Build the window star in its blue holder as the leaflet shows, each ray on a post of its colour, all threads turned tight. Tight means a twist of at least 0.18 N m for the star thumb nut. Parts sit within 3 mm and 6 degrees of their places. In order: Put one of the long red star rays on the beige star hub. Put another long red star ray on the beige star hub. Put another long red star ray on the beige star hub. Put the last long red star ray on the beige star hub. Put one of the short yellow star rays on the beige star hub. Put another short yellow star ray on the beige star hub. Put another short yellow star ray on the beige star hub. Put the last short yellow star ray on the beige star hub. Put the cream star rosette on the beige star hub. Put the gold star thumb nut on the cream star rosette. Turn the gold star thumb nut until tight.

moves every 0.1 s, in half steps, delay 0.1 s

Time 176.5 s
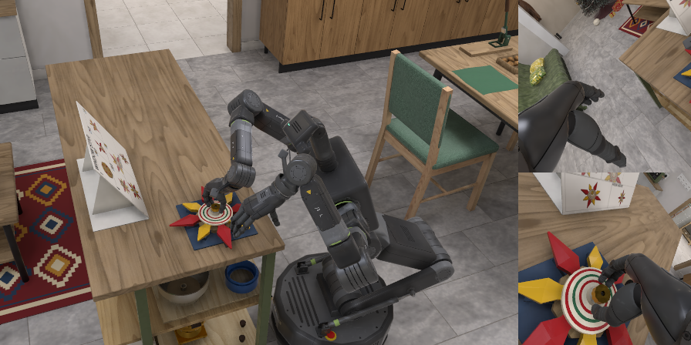C539 R478812585500600500421500561038t515520624i524573625m506573626r490540565l478539559e500747647 L510753505500600500598500521096t515512623i521394624m504394625r487393622l472396602e576761476

R502498502498384500500e483522606
R502498502500386500500
R500498502500384500500
R500498502498384500500e482564600
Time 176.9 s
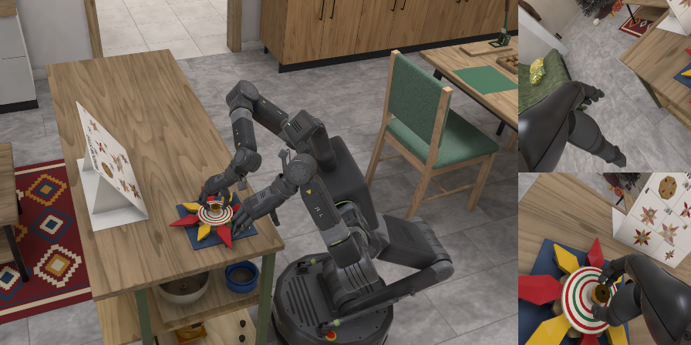C539 R478813585500600501401500486038t515520624i524573625m506573626r490540566l478539560e498751667 L510754505500600500598500521096t515512623i521394624m504394625r487393622l472396602e576761476

R501498504498390498500
R501498504498396498500
R500498502498400498500
R500498500498400500500e470592517
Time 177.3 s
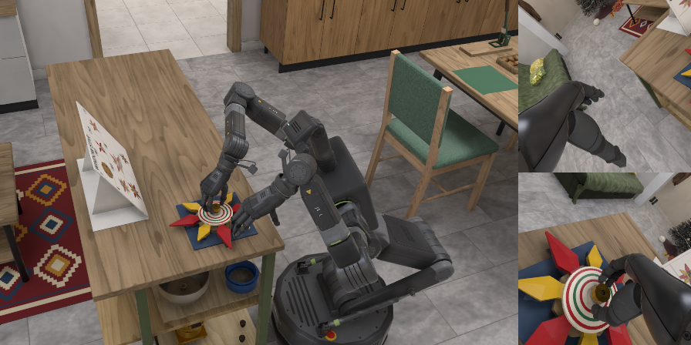C539 R478812585500600501438501422038t515520624i524573625m506573626r490540566l478539560e495763683 L510753505500600500598500521096t515512623i521394624m504394625r487393622l472396602e576761476

R500498500500396500500e460618488
R498500502500392500500e459614462
R501502504500384498500t500505500i500495500m500494500
R500500502500384498500
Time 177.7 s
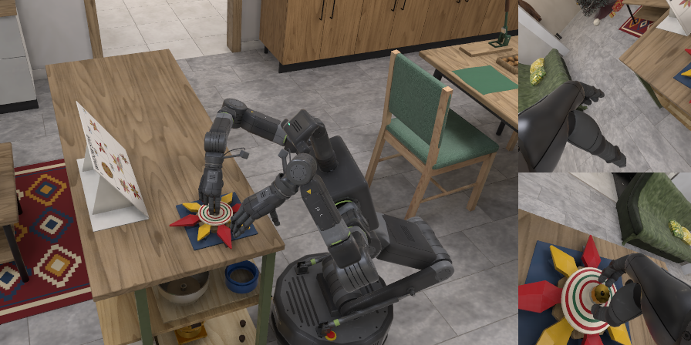C539 R478812585499600501503501400038t515520624i524573625m506573626r490540566l478539560e488783683 L510753505500600500598500521096t515512623i521394624m504394625r487393622l472396602e576761476

R502496502500390500500t500505500i500495500m500494500
R504496501500408500500t500504500i499499500m500494500e487508419
R504498501500434500500t500504500m500499499
R500498502500466500500t500502500i500498500m500498499
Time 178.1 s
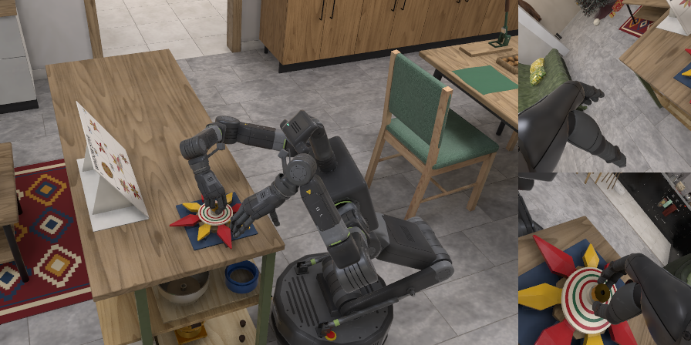C539 R478812585500600500569500427028t515525624i524568625m506567626r490540566l478539560e483790668 L510753505500600500598500521096t515512623i521394624m504394625r487393622l472396602e576761476

R500498502500500500500t500508498i500495499m500496498r500500498l501500498
R500498502500536500500t500513497i499493499m500493498r500500497
R503498504500568502500t500514496i499493498m500493497l501500497
R503498504500594502500t500515496i499493498m500492497r500500497l501500497e515484579
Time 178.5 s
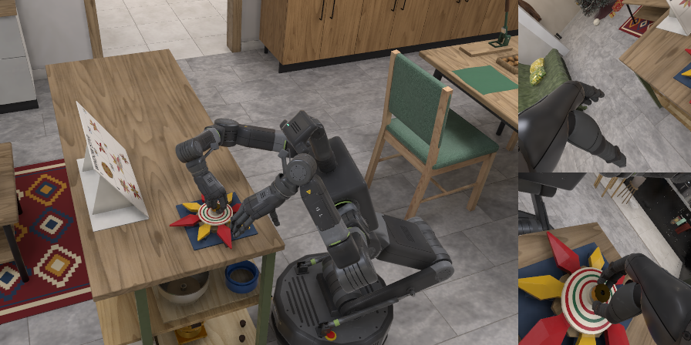C539 R478813585500600500573500431026t516526624i524567625m506566625r490540565l479539558e483790667 L510753505500600500598500521096t515512623i521394624m504394625r487393622l472396602e576761476

R500498502500608500500t501515496i499493498m500491497r500500497
R500498502498612500500r500500497l501500498
R500498502498612500500r500500497l500500498e523452553
R500498502498608500500
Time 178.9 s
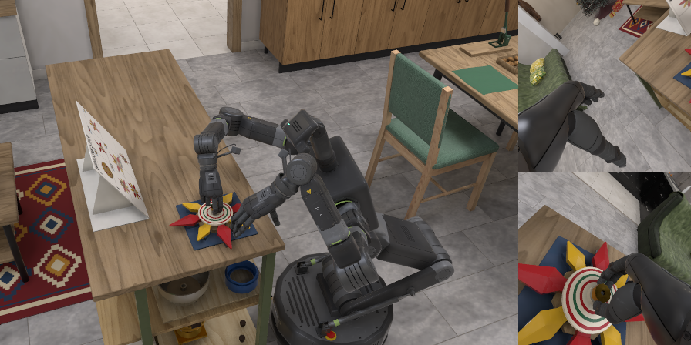C539 R478813585500600501513501401025t515526624i524566625m507566625r490540561l479539555e487786681 L511753505500600500598500521096t515512623i521394624m504394625r487393622l472396602e576761476

R500498502500606500500t502515496r500501497l500500498
R502498502500606500500
R502498502500608500500e508434460
R500498502498610500500r499501498l500501499
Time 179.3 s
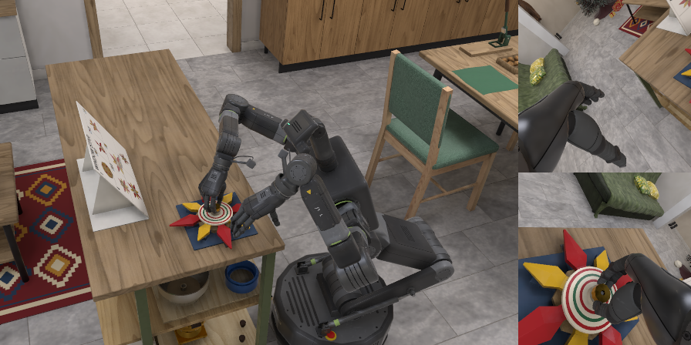C539 R478813585500600501443501418025t515526624i524566625m507566625r491540558l479539553e490774684 L510753505500600500598500521096t515512623i521394624m504394625r487393622l472396602e576761476

R500498502500614500500
R500498502500616500500e506446400
R500498500500616500500r500502499l500501499
R502498502500616500500e523446391
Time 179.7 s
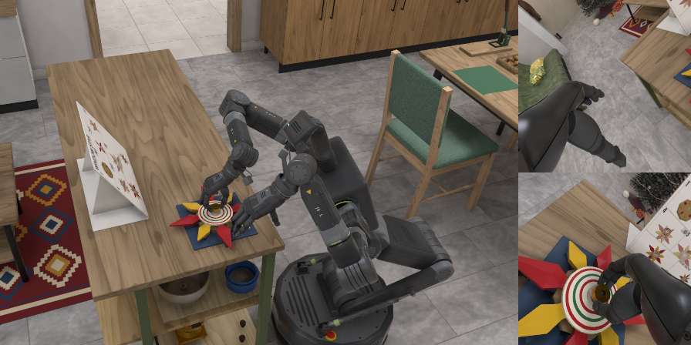C539 R478813585501600500402501480025t515526624i524566625m507566625r490541557l478540552e491763669 L510753505500600500598500521096t515512623i521394624m504394625r487393622l472396602e576761476

R502498502500616500500e531448394
R500498502502618500500e540450396
R500498502502616500500t502512497i499495499m499494498e543460402
R502498502500600500500t501505499i500498499m500498499e535474419
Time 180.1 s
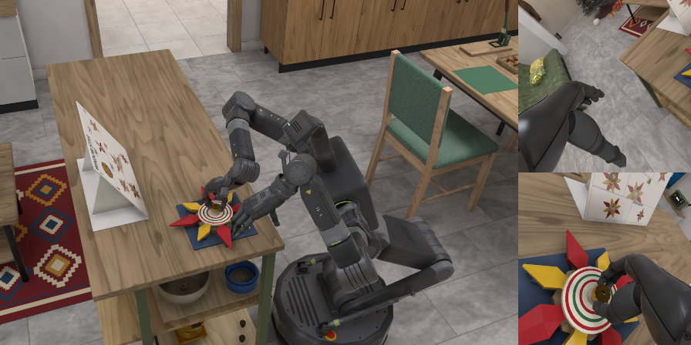C539 R478813585501600500417500555025t515526624i524565625m507566625r490543556l478541551e496753649 L510754505500600500598500521096t515512623i521394624m504394625r487393622l472396602e576761476

R502498502500582502500t500499500i500501500m500501500e526488437
R502498502500550500500i500501500
Rt500498500i500502500m500502500
Rt500498500i500503500m500502500
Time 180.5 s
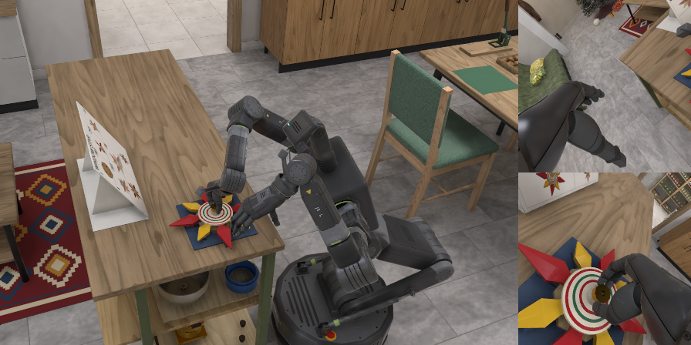C539 R478813585500600501460499591028t515524624i524567625m507567626r490543556l478541551e501749637 L510753505500600500598500521096t515512623i521394624m504394625r487393622l472396602e576761476

Rt500495500i500505500m500506500r500499501l500500501
Rt500496500i500505500r500498504l500500503
R500498502t500498500l500499503
R500498502498496500500r500499507l501498506
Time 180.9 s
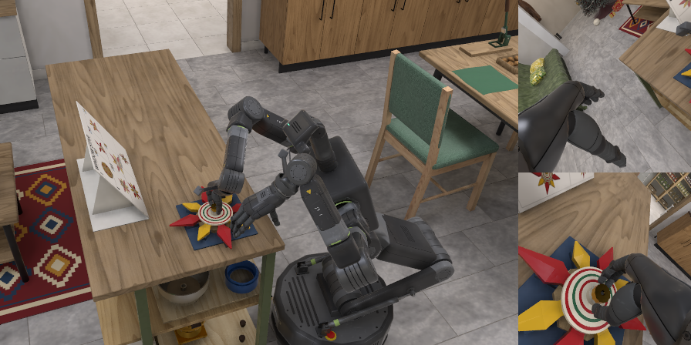C539 R478813585500600500461500592036t515521624i524571625m507572626r490542557l478541552e501749637 L510753505500600500598500521096t515512623i521394624m504394625r487393622l472396602e576761476

R500498502498476500500
R501498504500450500500l500500503
R501498504500420500500r500500502l500500502e498486549
R503498504500398500500r500500502
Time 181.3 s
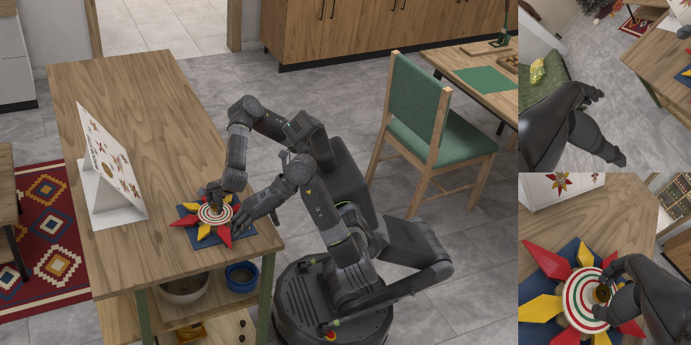C539 R478813585500600500447500585038t514520624i524573625m507574626r490541564l479539558e501748639 L510753505500600500598500521096t515512623i521394624m504394625r487393622l472396602e576761476

R502496502498388500500
R502496502498384500500e484508598
R500498502498384500500
R502498502500384500500
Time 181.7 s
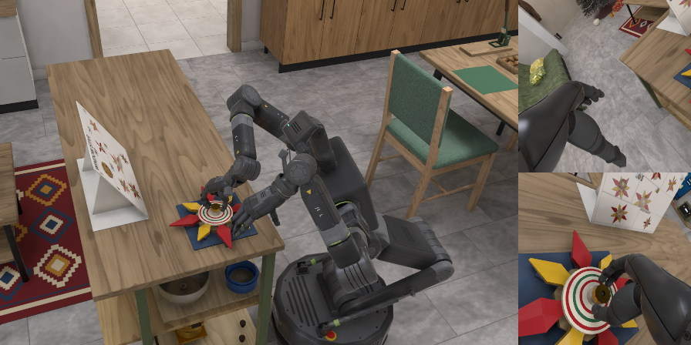C539 R478813585501600500404501528038t514520624i524573625m507574626r490541566l478539559e499747656 L510753505500600500598500521096t515512623i521394624m504394625r487393622l472396602e576761476

R501498504500384500500e479552607
R501498504498384500500
R500498502498390500500e486562587
R500500502498394500500 L502498502
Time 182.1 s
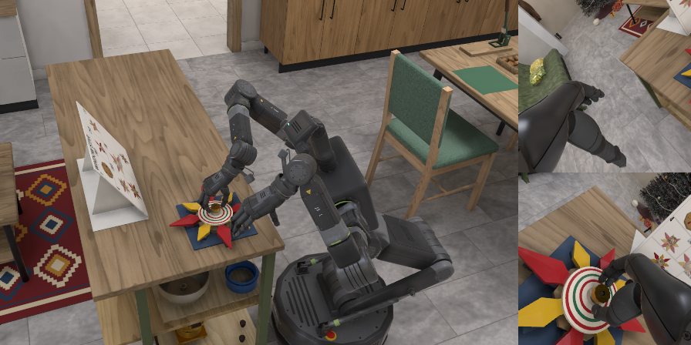C539 R478812585500600501413501451038t514520624i524573625m507574626r490541566l478539559e496756676 L510753505500600500598500521096t515512623i521394624m504394625r487393622l472396602e576761476

R500498502498398498500
R500498502498400498500e469598523
R500498500500398498500e458622491
R498500502500390498500e458618464
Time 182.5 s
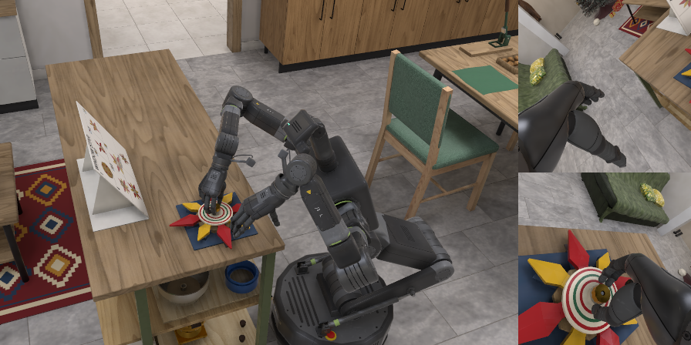C539 R478812585500600501465500406038t514520624i524573625m507574626r490541566l478539559e492770686 L510753505500600500598500521096t515512623i521394624m504394625r487393622l472396602e576761476

R500500502500384498500t501505500i500497500m500495500
R502498502500382500500i500496500m500494500
R504496501500390500500t500505500
R502498502500404500500t500504500i500496500m500494500
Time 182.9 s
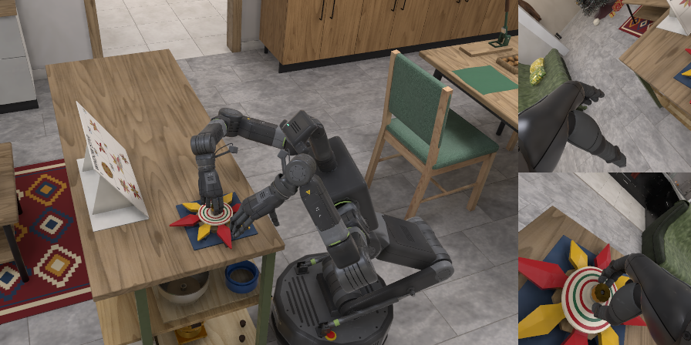C539 R478813585500600501539501408032t515524624i524571625m507570626r490541566l478539559e485788676 L510754505500600500598500521096t515512623i521394624m504394625r487393622l472396602e576761476

R502500502500430500500t500504500i500496500m500494500e493504434
R502498502500462500500t500499500m500499500
R503498504500496500500t500510497i499497499m499496498
R501500504500530500500t501524492i498491497m499490495r500500497l501500498
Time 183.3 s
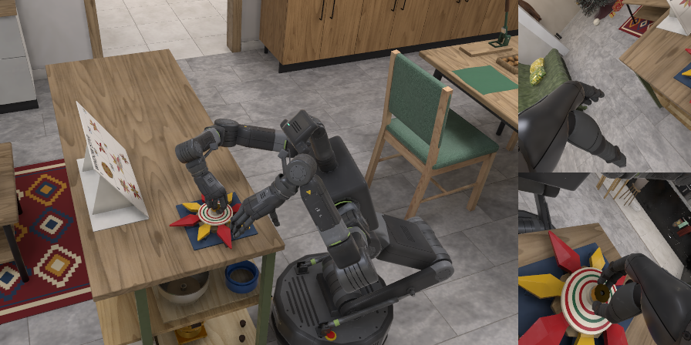C539 R478812585500600500579500438027t516525625i524567625m507566626r490541566l478539559e483790664 L510753505500600500598500521096t515512623i521394624m504394625r487393622l472396602e577761476

R501498504502560500500t503536485i498486495m499484492
R500498502502586500500t504528490i498488496m500487494r500500497l501501497e512486571
R502498502500602500500t503524492i499489497m500488495r500500497
R502496502498608502500t504527490i498488496m500487494l501500498
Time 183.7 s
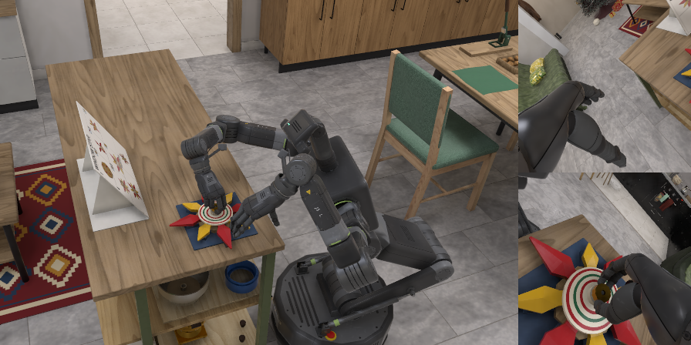C539 R478813585501600501552501415023t514528624i524566625m506565625r490541563l479539557e485789673 L510754505500600500598500521096t515512623i521394624m504394625r487393622l472396602e576761476

R502498502498610502500t504531488i498486496m499485494r500500497l500500498
R502498502498608500500t504532486i498485495m499484493r500500497l500500498e522442537
R500498502498602500500t504532487l500500498
R500496500500586500500r500501497l500501498
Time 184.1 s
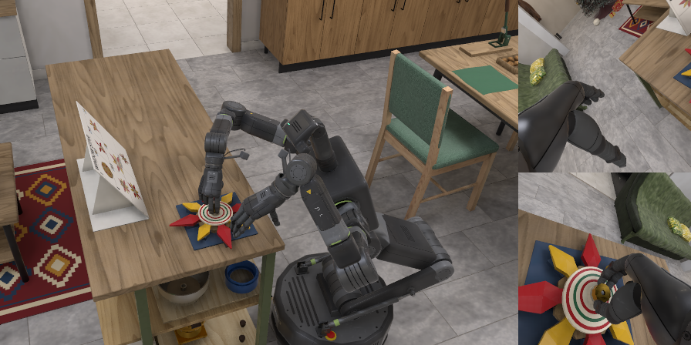C539 R478813585500600501482501402023t515528624i524566625m506565625r490540560l479540554e489781685 L510753505500600500598500521096t515512623i521394624m504394625r487393622l472396602e576761476

R500496500500568500500
R500496500498538500500
Rr499501499l500501498
R500496502500502500500
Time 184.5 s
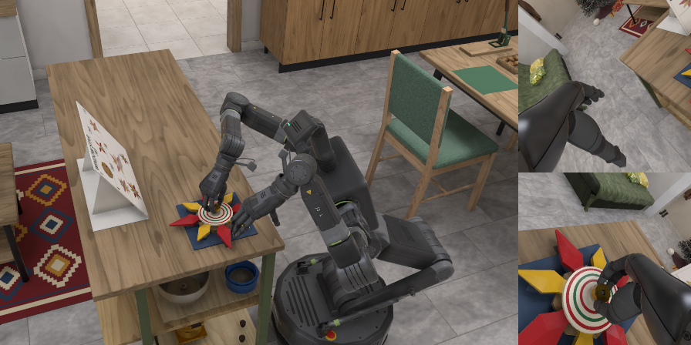C539 R478813585500600500440500420022t515528624i525566624m505565625r490541557l479541552e491773684 L510753505500600500598500521096t515512623i521394624m504394625r487393622l472396602e576761476

hold
R500496502500502500500r500501499
R500496502500516500500
R500496502500538500500
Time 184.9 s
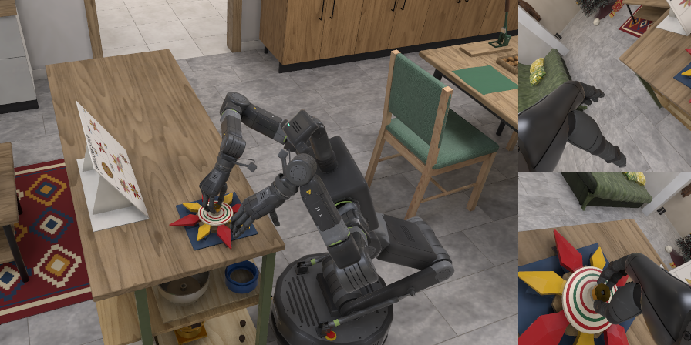C539 R478813585500600500439500421022t515528624i525566624m505565625r490542556l478542551e491773684 L510753505500600500598500521096t515512623i521394624m504394625r487393622l472396602e576761476

R500498500500564500500m500485494
R500498500500582500500t503524492i497490497m500489496e505450442
R500496502500582500500t504527490i497488497m500488495
R500496502500572500500t505530488i497486496m500486494
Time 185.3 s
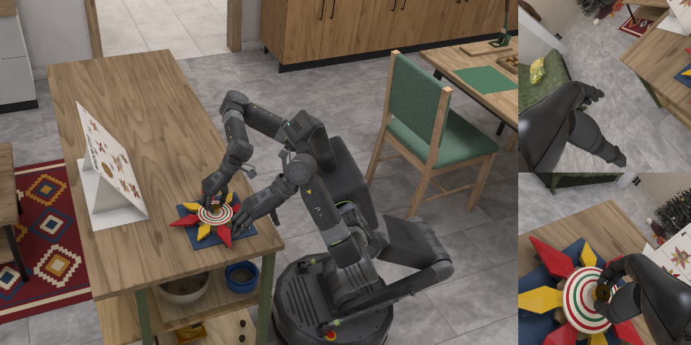C539 R478813585500600500414500449023t514528624i524566624m506565625r490543556l478542551e491767677 L510753505500600500598500521096t515512623i521394624m504394625r487393622l472396602e576761476

R500498502500548500500t505532486i498485495m500485493
hold
Rt507532487
hold
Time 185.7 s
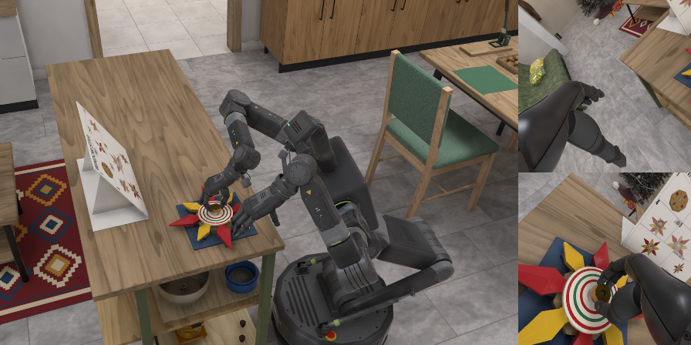C539 R478813585500600499402500482023t512528624i524566625m506565625r490543556l478542551e491762669 L510753505500600500598500521096t515512623i521394624m504394625r487393622l472396602e576761476

hold
R500496502502528500500
R500498502500556500500
R500498502500572500500t508533486
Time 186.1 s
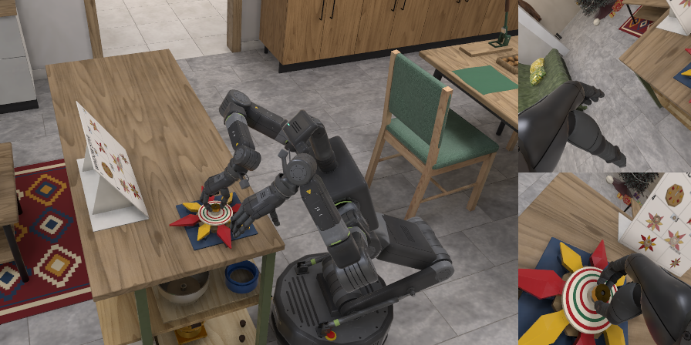C539 R478813585500600500400500492023t513528624i524565625m506565625r490543556l478542551e491761667 L510753505500600500598500521096t515512623i521394624m504394625r487393622l472396602e576761476

R500496502500570500500e514472435
R501496504502548500500
Rt512533486m499484493
hold
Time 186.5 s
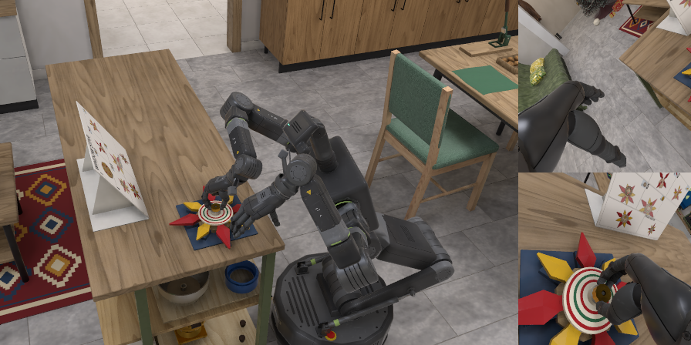C539 R478813585500600500405500530022t510528623i524565624m507566625r490543556l478542551e493757656 L510753504500600500598500521096t515512623i521394624m504394625r487393622l472396602e576761476

hold
R499498504500518498500t513533486i497486495
R501498504500532498500e512484472
R500498502500528500500t514533486
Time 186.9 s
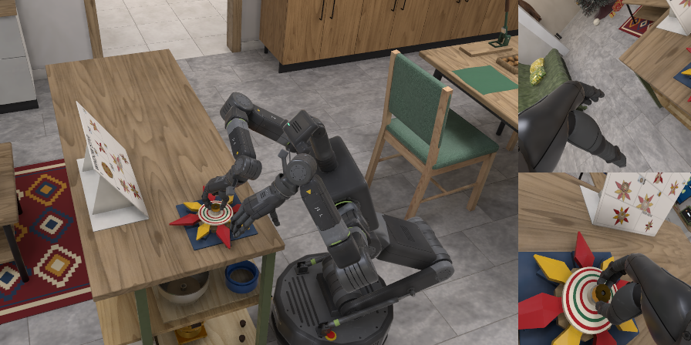C539 R478813585500600500407500537022t511528623i524565624m507566625r490543556l478542551e493757655 L510753505500600500598500521096t515512623i521394624m504394625r487393622l472396602e576761476

hold
hold
Rt515533486m498483493
hold
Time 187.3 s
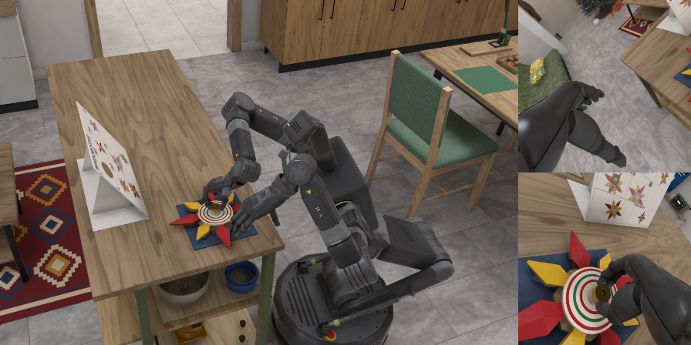C539 R478813585500600500410500544022t511528623i524565624m507566625r490543556l478542551e495754652 L510753505500600500598500521096t515512623i521394624m504394625r487393622l472396602e576761476

R501498504500504498500
R499498504500510498500t516534486
R498498502500512500500t508518495i498493498m500492497
R500498502t499500500i500499500m501500500
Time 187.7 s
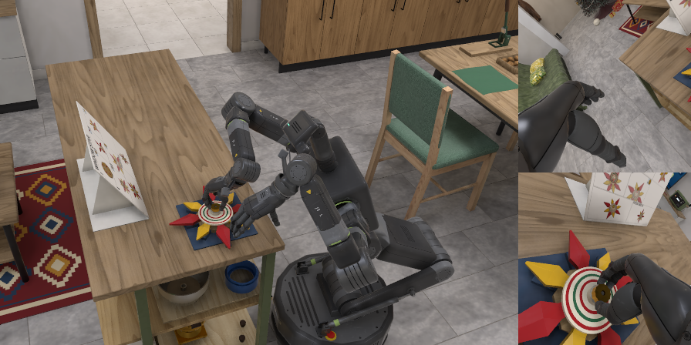C539 R478813585500600500412500547022t512528624i524565624m505565625r490543556l478542551e495754652 L510753505500600500598500521096t515512623i521394624m504394625r487393622l472396602e576761476

Rt499499500i500501500m500501500
Rt500499500i500502500m500502500
Rt501499500i500503500m500502500
Rt502499499i500503500m500503500
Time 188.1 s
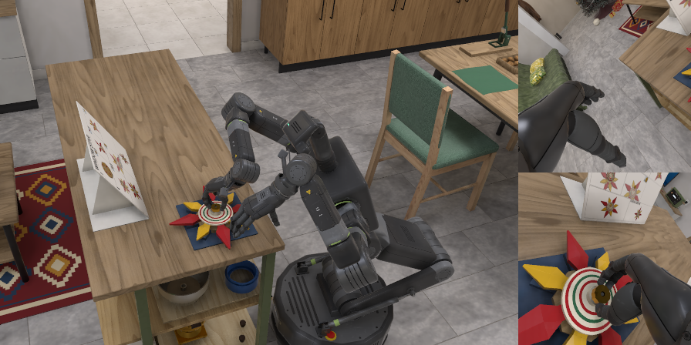C539 R478813585500600500413500549027t509525624i524566624m506567625r490543556l478542551e495754651 L510753505500600500598500521096t515512623i521394624m504394625r487393622l472396602e576761476

Rt504492500i500509501m500508500r500500503l500499503
Rt505490500m500508500r500499504
Rt504493501r500498507l501498506
Rt502498500l500499503
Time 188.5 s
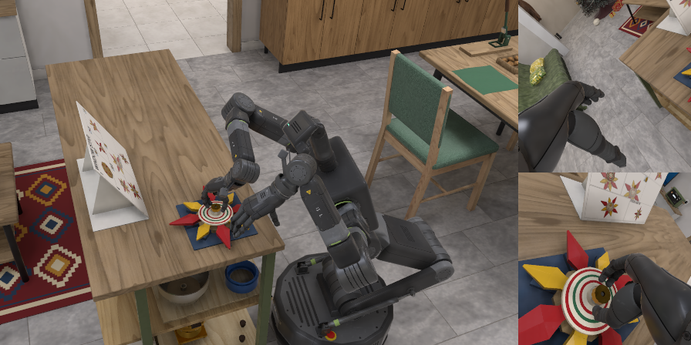C539 R478813585500600500413500549043t514517624i524575625m506575625r490542559l478541553e495754651 L510753505500600500598500521096t515512623i521394624m504394625r487393622l472396602e576761476

Rt501501500r500500504
Rr500500502l500500502
R500488502t500496500i500506500m500506500r500500502
R500470502t500490500i500511500m500511500
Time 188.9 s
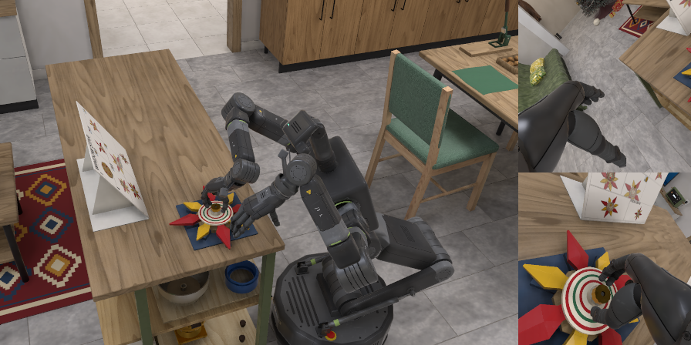C539 R478813585500600500413500549044t515517624i524576625m506576625r490541564l478540557e495754651 L510753505500600500598500521096t515512623i521394624m504394625r487393622l472396602e576761476

R501446504t500485500i500516500m500516500r500500502l500500502
R501422508500498500500t500482500i500517500m500517500r500499501e522466511
R499402518500490500500t500482500i500517500m500518500
R496390537500476500500t500485499m500514500l501500501
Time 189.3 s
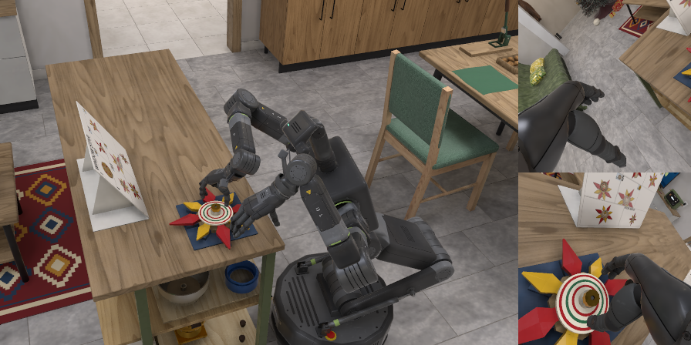C539 R478802585500600500412500548080t515499624i524595626m506595625r490540566l478539559e497751652 L510753505500600500598500521096t515512623i521394624m504394625r487393622l472396602e576761476

R488396563500458500500i499506500m500509500
R482412586500440500500i499504499
R479434597500432500500e511518640
R482448598500432500500
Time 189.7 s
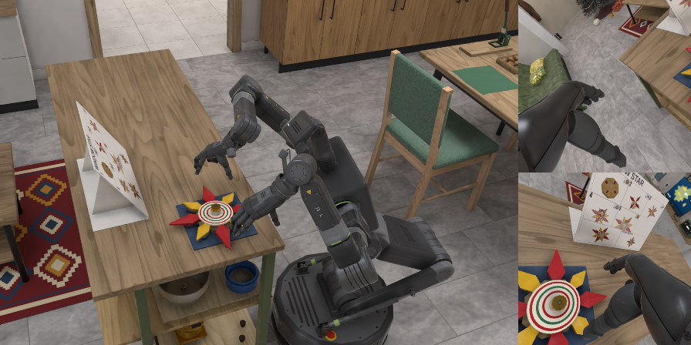C539 R475783598500600500402500519096t515488623i523605625m506606626r490540566l479539560e501747668 L510753505500600500598500521096t515512623i521394624m504394625r487393622l472396602e576761476

R485460583500440500500
R488472565500454500500
R492482540500470500500
R497490521
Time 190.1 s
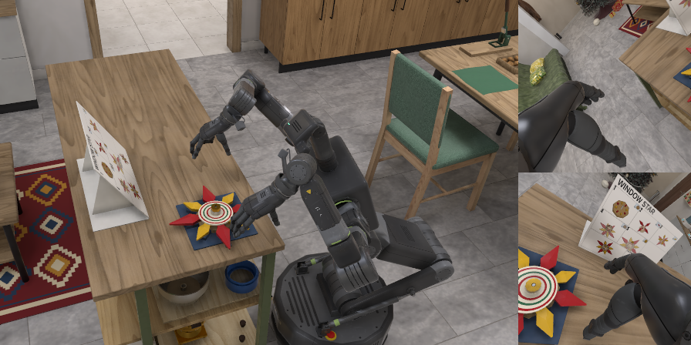C539 R472776613500600500402500482096t515488623i523606624m506606626r490540566l479539560e504753691 L510753505500600500598500521096t515512623i521394624m504394625r487393622l472396602e576761476

R501496506
hold
hold
hold
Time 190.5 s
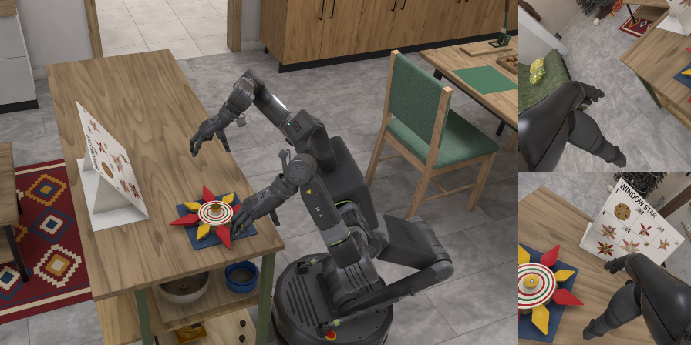C539 R472775614500600500402500479096t515488623i523606624m506606626r490540566l479539560e504755694 L510753505500600500598500521096t515512623i521394624m504394625r487393622l472396602e576761476

hold
R504512489t500510501i500495501m500494499
R508528472t500516501i500489501m500489499
R513548453t500515501i500488501m500488500
R514562439t500512500i501488500m500487500e479502457
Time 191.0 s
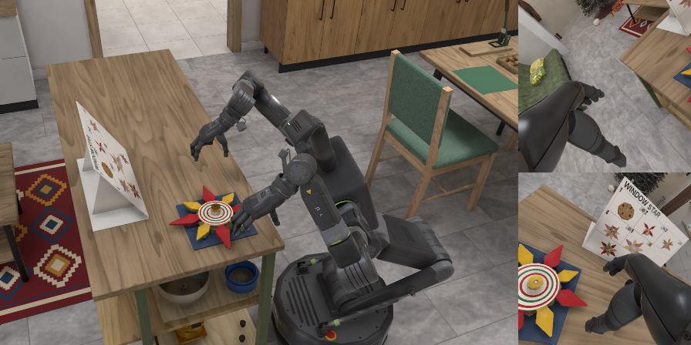C539 R473779611500600500402500479084t515500624i523598625m506598625r490540566l479539560e503755692 L510753505500600500598500521096t515512623i521394624m504394625r487393622l472396602e576761476

R518576426t500513500i501488500m500487500
R519580420t500507500i500489500m500488500
R520580422t500507500i500488500m500489500
R519574428t500504500i500495500m500495500
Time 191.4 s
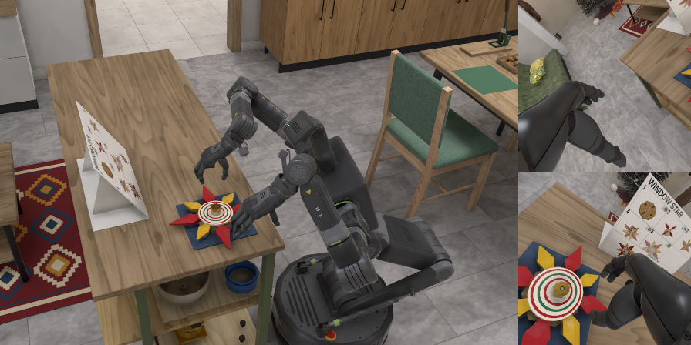C539 R476794596500600500402500479057t515512624i524583625m506583625r490540566l479539560e498756682 L510753505500600500598500521096t515512623i521394624m504394625r487393622l472396602e576761476

R515556445i500495500m500496500
R512540462t500501500i500498500m500499500e489504459
R507520481t501511499i499493499m500494499r500501498l500500498e494502479
R503506495t500502500i500498500m500499500r500501500l500499500
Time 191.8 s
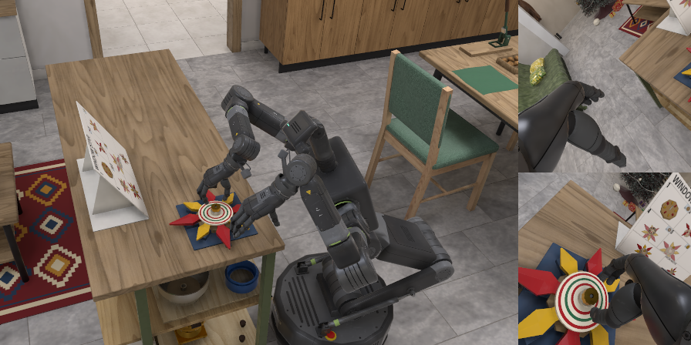C539 R478805585500600500402500479048t515515624i524577626m506578625r490540566l479539560e494758671 L510753505500600500598500521096t515512623i521394624m504394625r487393622l472396602e576761476

Rt501511498i500495499m500494499r500501498l500500499
Rt499495501i500503501m500502501r500500501l500500501
Ri500503500
R502504502t499496501i500501501m500501501
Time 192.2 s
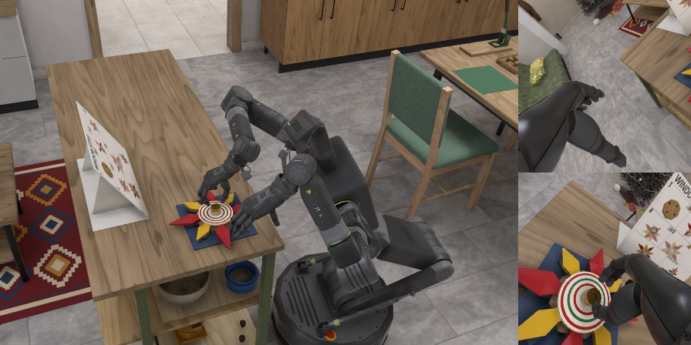C539 R478805585500600500402500479039t515521624i524575625m506575625r490541565l479539559e493758670 L510754505500600500598500521096t515512623i521394624m504394625r487393622l472396602e576761476

R502514502i500499500
R500524502
R500528502
R500526502
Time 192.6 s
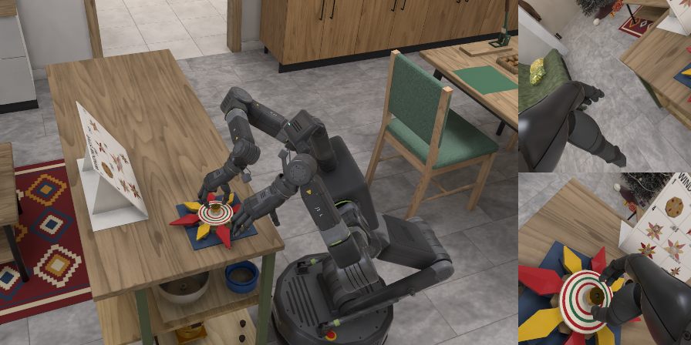C539 R478809585500600500402500479042t515518625i524575626m506575625r490540566l479539560e493760669 L510753505500600500598500521096t515512623i521394624m504394625r487393622l472396602e576761476

R500520502
R502512502
R503504504
hold
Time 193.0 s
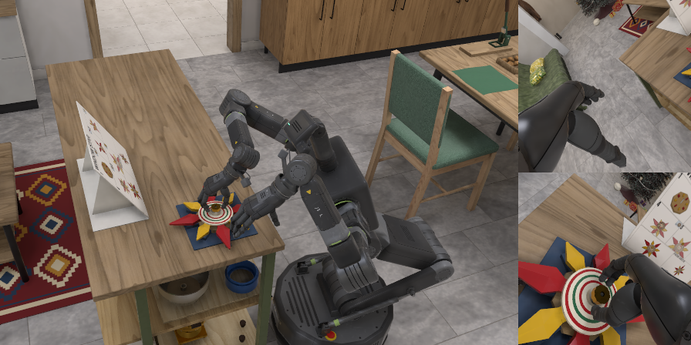C539 R478813585500600500402500479041t515519625i524575626m506575625r490540566l479539560e491762669 L510753505500600500598500521096t515512623i521394624m504394625r487393622l472396602e576761476

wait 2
Rt500503500i500497500m500497500
Rt500505500i500494500m500495500
Rt500505500m500495500
Rt500505500i500494500m500495500
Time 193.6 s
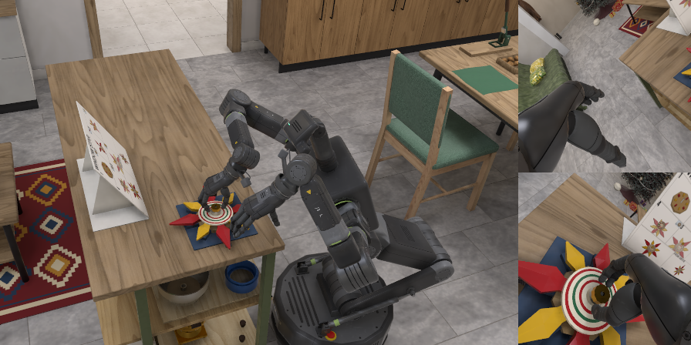C539 R478813585500600500402500479037t515521625i524572626m506573625r490540566l479539560e491762669 L510753505500600500598500521096t515512623i521394624m504394625r487393622l472396602e576761476

Rt500505500i500494500m500495500
Rt500500499i500494500m500495500
Rt500499500i500494500m500495500
Ri500499500m500495500
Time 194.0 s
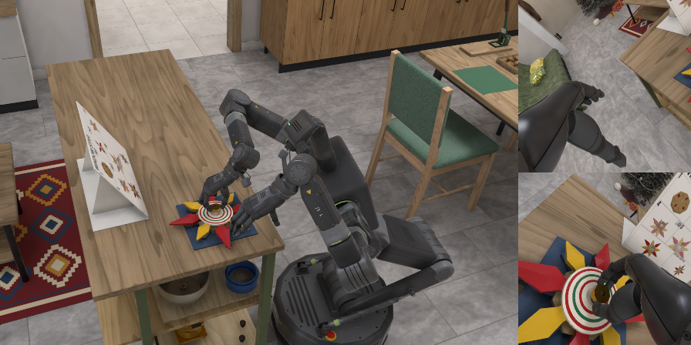C539 R478813585500600500402500479027t515524625i524566626m506567625r490540566l479539560e491762669 L510753505500600500598500521096t515512623i521394624m504394625r487393622l472396602e576761476

Ri500500499m500497500
Rt501514497i499492498m500495498r500500499l500500499
Rt503526492i498485495m500489494r500500497l500500497
Rt503526492m500488494l501500497
R502498502500496500500t503525492i498484495m500487494r500500497
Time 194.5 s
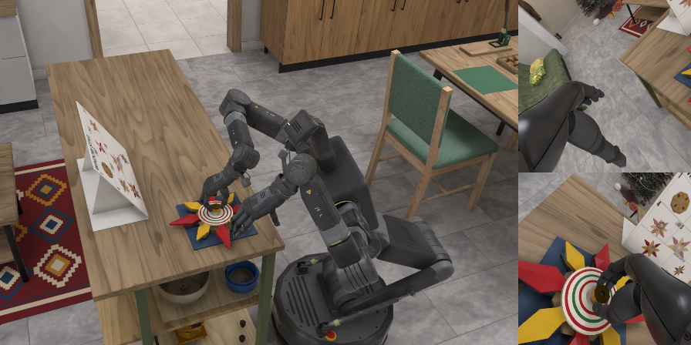C539 R478813585500600500402500479024t514525624i524564626m506564625r490540565l478539558e491762669 L510753505500600500598500521096t515512623i521394624m504394625r487393622l472396602e576761476

R502498502500472500500r500500497l501501498
R502498502500448500500m499488495l501501498e497524545
R502498502498432500500t502528490i497483494m499487494r500500497l500500498
R504498499498432500500t500531489i496480493m499486494r500500497l500500498
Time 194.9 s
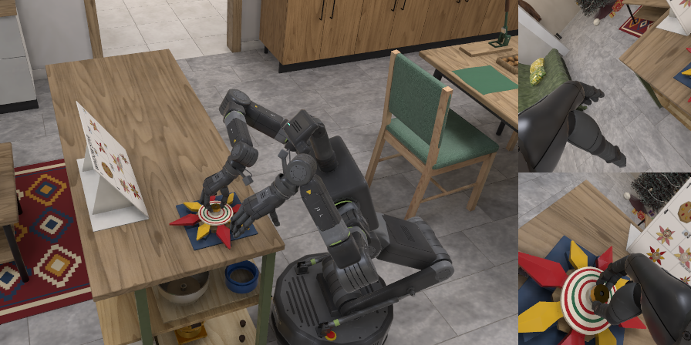C539 R478813585500600500407500463023t517525624i525564626m507562625r490540561l479540555e491764674 L510753505500600500598500521096t515512623i521394624m504394625r487393622l472396602e576761476

R502496500498454500500t499534487i496478492m499486494l500500498
R502496502500480500500r500501497l500501498
R504496501500494500500t495533487l500501498
hold
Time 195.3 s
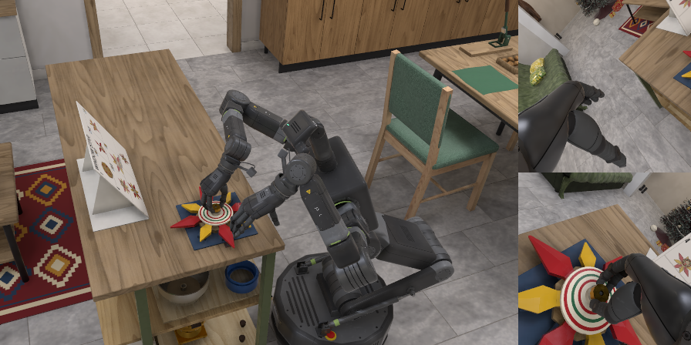C539 R478813585500600500423500436021t521526624i525564626m505560625r490540558l479540553e491769680 L510753505500600500598500521096t515512623i521394624m504394625r487393622l472396602e576761476

hold
R502498500500484500500t494533487r499501499l500501499
R502498500500472500500e500510514
R502498502498474500500
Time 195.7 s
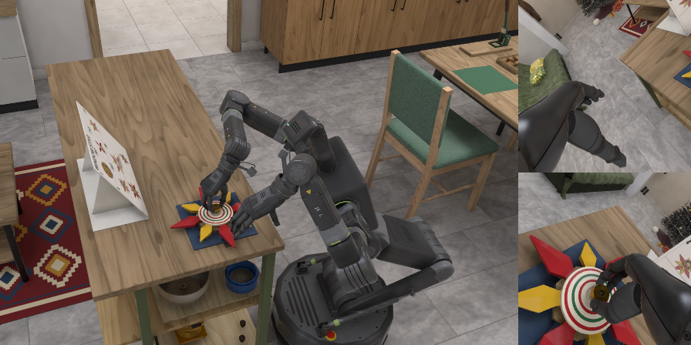C539 R478813585500600500425500433021t521527624i525564626m504561625r490541557l478541551e491770681 L510753505500600500598500521096t515512623i521394624m504394625r487393622l472396602e576761476

Rt493533487r500501500
hold
hold
Rt493533487
